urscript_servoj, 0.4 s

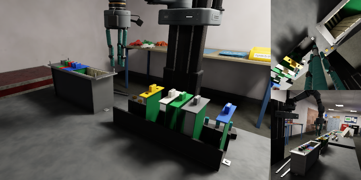R joints 35 -47 50 106 -8 28 5, 548 -21 254, -1 -1 -100, 0 -100 1, 32. Torso joints 972. Base. Camera 1069 476 408, -74 -57 -36, -62 79 2
servoj([0.6191, -0.8166, 0.8698, 1.8516, -0.1424, 0.4944, 0.0864])
rq_move(192)
set_torso([0.972])
set_base([0.000, 0.000, 0.0000])

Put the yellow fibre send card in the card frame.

servoj([0.4537, -0.8518, 0.8897, 1.7956, -0.1397, 0.5371, 0.2612])
set_base([0.000, 0.000, 0.0002])
